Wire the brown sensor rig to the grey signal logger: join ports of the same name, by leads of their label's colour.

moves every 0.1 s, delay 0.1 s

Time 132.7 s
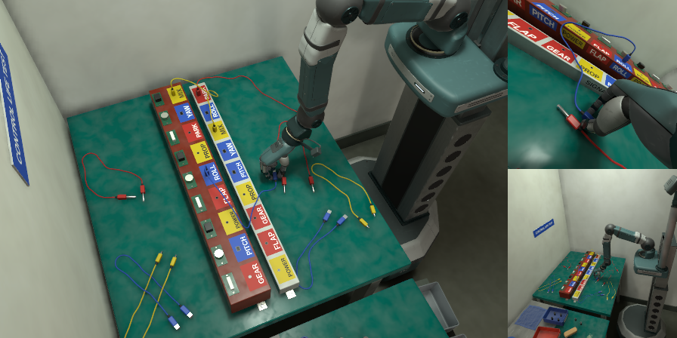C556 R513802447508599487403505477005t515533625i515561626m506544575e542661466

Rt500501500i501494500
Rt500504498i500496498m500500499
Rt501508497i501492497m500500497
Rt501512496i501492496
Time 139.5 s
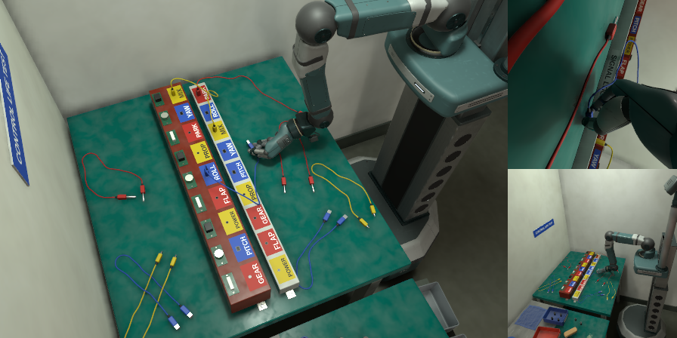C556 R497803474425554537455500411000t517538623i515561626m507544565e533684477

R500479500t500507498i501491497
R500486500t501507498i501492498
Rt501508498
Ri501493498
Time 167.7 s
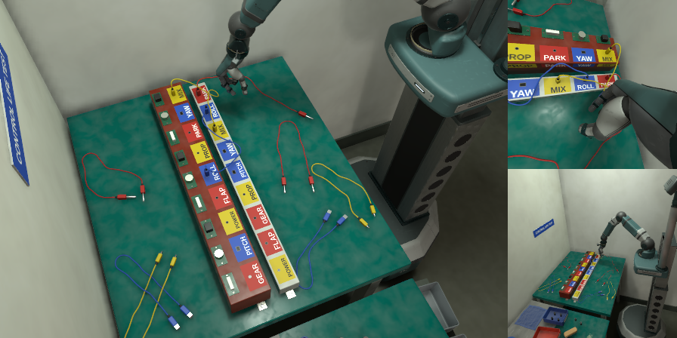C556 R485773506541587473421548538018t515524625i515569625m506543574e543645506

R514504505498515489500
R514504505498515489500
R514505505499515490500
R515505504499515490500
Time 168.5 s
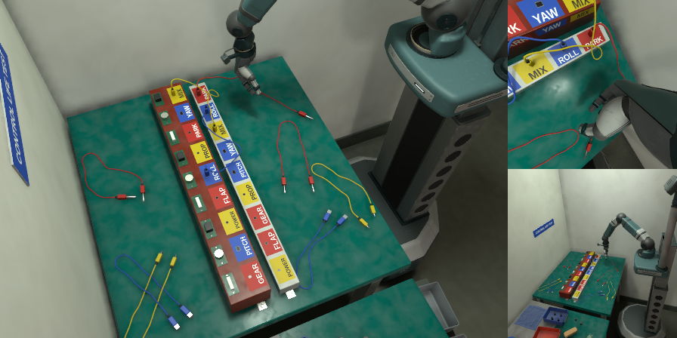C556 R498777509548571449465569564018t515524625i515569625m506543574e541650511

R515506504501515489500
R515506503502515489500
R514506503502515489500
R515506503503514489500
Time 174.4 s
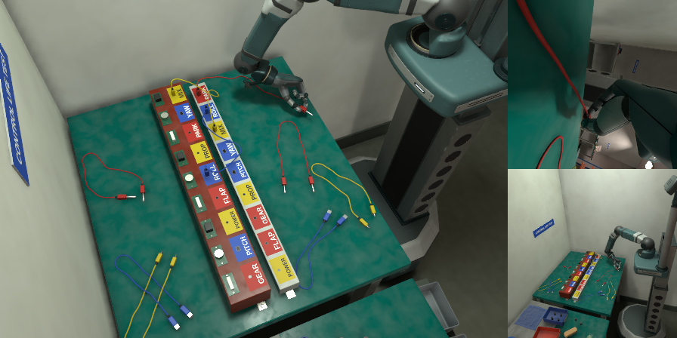C556 R536797511546559434582500557002t516535624i516559625m507545563e532685518

hold
hold
hold
R497487498499498506500t501512497i502487496
R493474497498496512500t501513496
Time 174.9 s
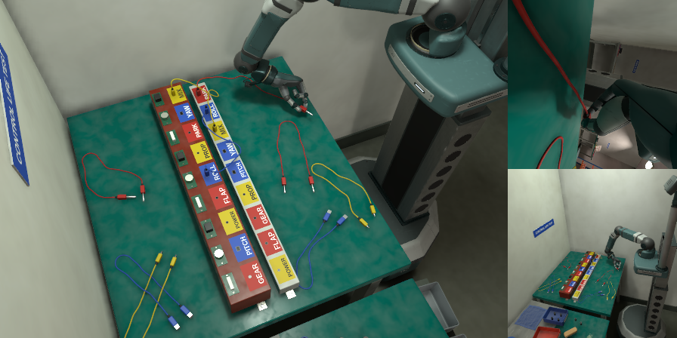C556 R536797511546559434582500557003t516535624i516559625m507545563e532686518

R488471495497494514500i502487495
R483473493497493515500t501512496
R478476491497492515500i503486495
R476479490497491515500
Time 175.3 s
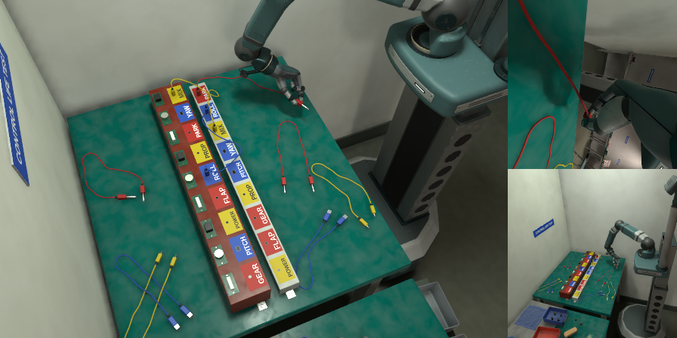C556 R530786509539565435575519563002t516536624i516559625m507545563e535667515

R475481490498491515500
R475483491498492514500
R474484491498491514500
R473485490497491515500
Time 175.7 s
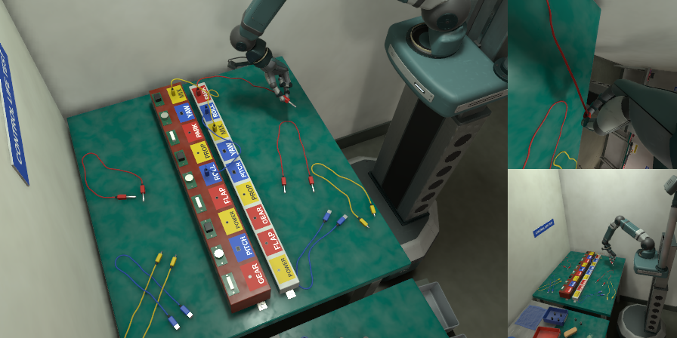C556 R519777504532571437560537571002t516536624i517560626m507545563e538655509

R472486490498491515500
R472487490498491515500
R472488490498490515500
R472489490498490515500
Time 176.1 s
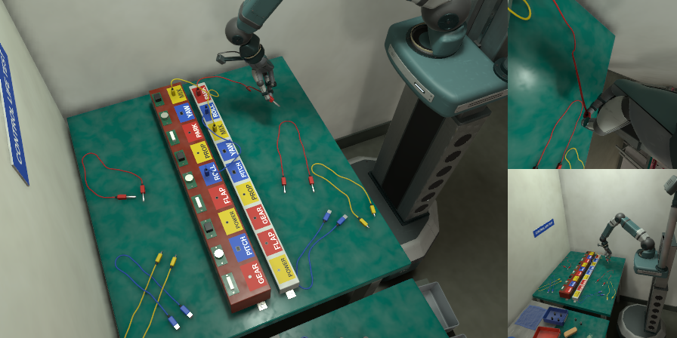C556 R507771499525575438539550577002t516536624i517560626m507545563e542647505

R471490490498491515500
R471491490499491515500
R471492489499491514500
R470492489499491515500
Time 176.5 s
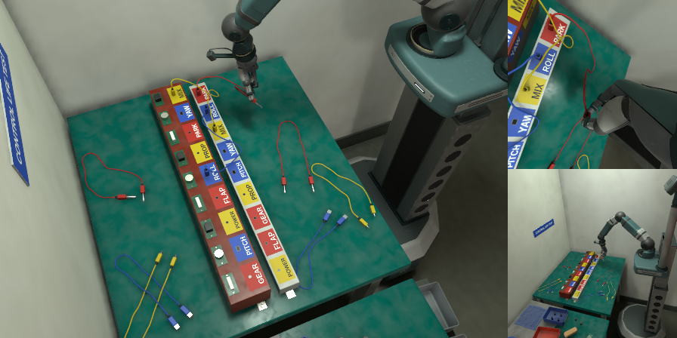C556 R495767495518577439518558579002t516536624i517560626m507545563e544643501

R470493489499491515500
R471495489500491515500
R471496489500491515500
R472497489500491515500
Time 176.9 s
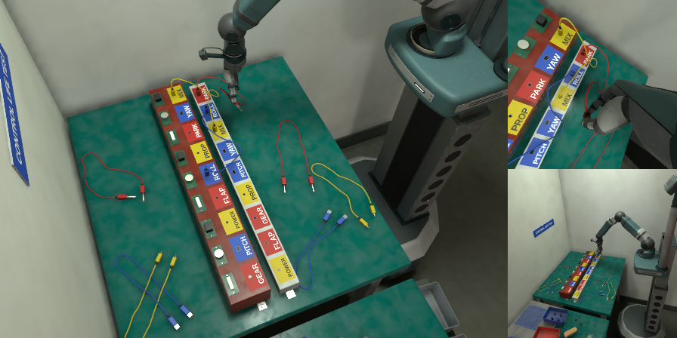C556 R480764489508580440490560579002t516536624i517560626m507545563e545642499

R472498489500491516500
R472499488501491516500
R472501489501492515500
R473503490501492516500
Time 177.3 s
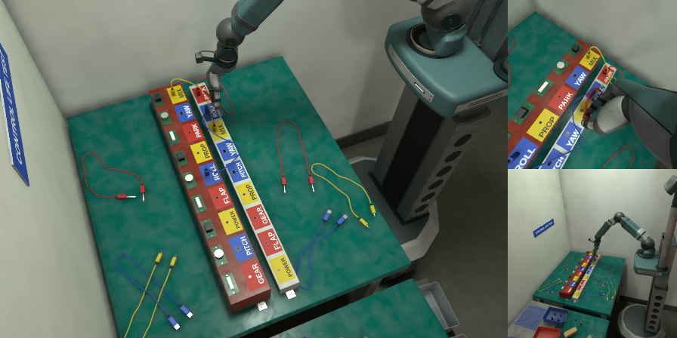C556 R467763484498581441466555576002t516536624i517560626m507545563e544643497

R475506490502492516500
R476508490502492516500
R478512491502492516500
R481516493502493516500
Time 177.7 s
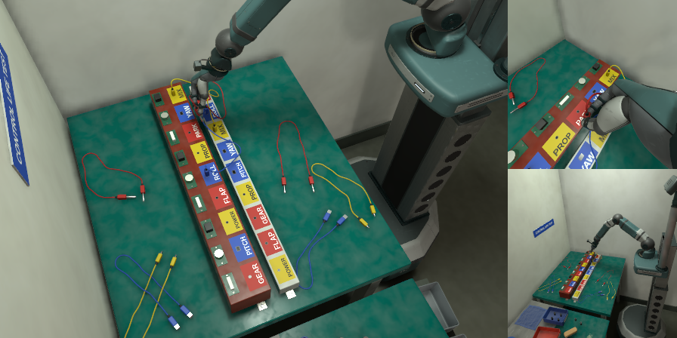C556 R455766480487580442445542572002t516536624i517560626m507545563e541648495

R488519495502495513500
R494520497502496510500
R498513499501498506500
hold
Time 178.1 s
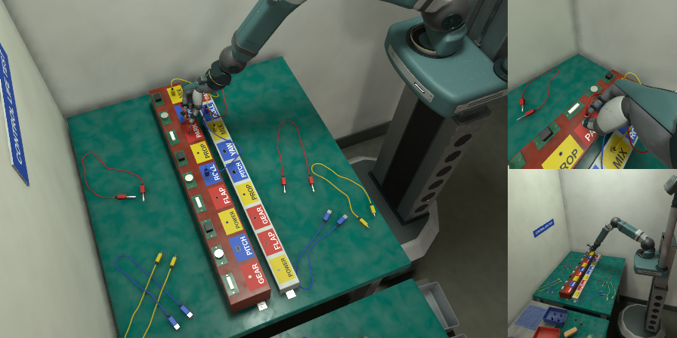C556 R449773477476579443431528567002t516536624i517560626m507545563e537656493

R501500501500500501500
hold
hold
R500500500
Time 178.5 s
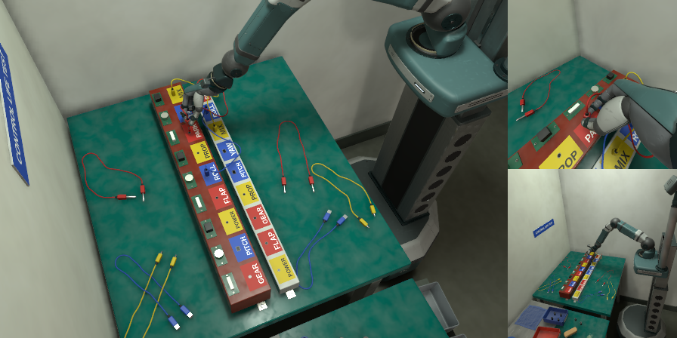C556 R449774477474578443430526567002t516536624i517560626m507545563e537657493

hold
R500500499
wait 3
R499503500500500502500
R499506501500500503500
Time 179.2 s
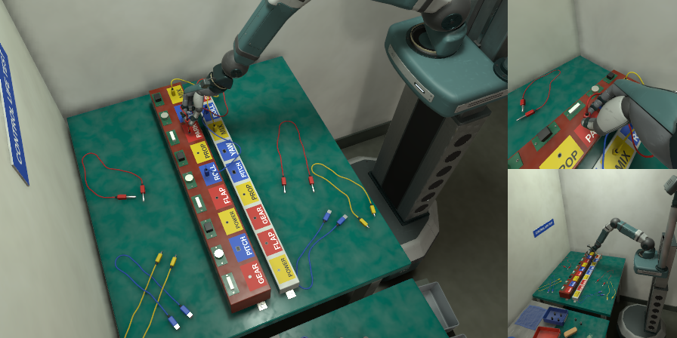C556 R449774477474578443430526567002t516536624i517560626m507545563e537657493

R500506501
R500504500
R500504500
R500504500
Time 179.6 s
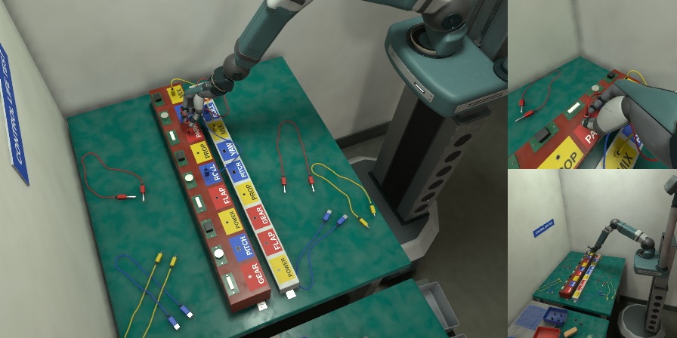C556 R448776477472577443430524567002t516536624i517560626m507545563e536659493

hold
hold
hold
hold
R500500500
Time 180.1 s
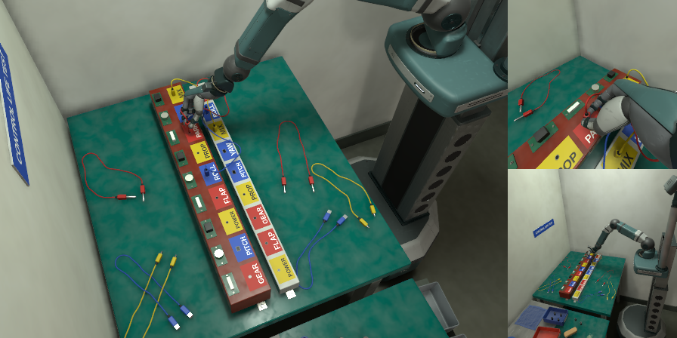C556 R448777477472578443430524567002t516536624i517560626m507545563e536660493

R500502500t501519493i502479492
R501504500t502524490i503475489
R501505500
R501506500t503524490i505474489
